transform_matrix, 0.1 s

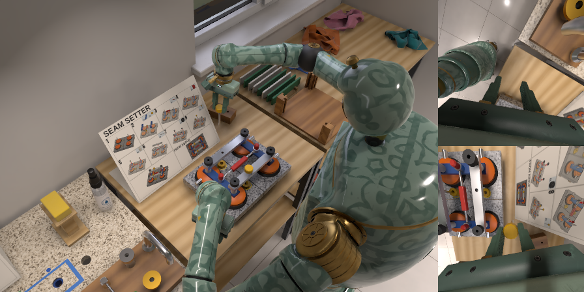R 554 -213 221, 0 15 -99, 100 -3 0, 29. L 345 200 141, 0 0 -100, 100 2 0, 41. Base. Camera 114 613 1123, 30 -57 -77, -87 -49 2
right matrix: 0.030 1.000 0.005 0.554 0.989 -0.031 0.146 -0.213 0.146 0.000 -0.989 0.221; gripper: 0.029
left matrix: -0.016 1.000 0.000 0.345 1.000 0.016 0.002 0.200 0.002 0.000 -1.000 0.141; gripper: 0.041
base: 0.000 0.000 0.000

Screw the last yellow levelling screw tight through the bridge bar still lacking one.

right matrix: -0.335 0.941 -0.050 0.533 0.931 0.339 0.139 -0.180 0.148 0.000 -0.989 0.232; gripper: 0.023
left matrix: -0.016 1.000 0.001 0.345 1.000 0.016 0.002 0.200 0.002 0.001 -1.000 0.141
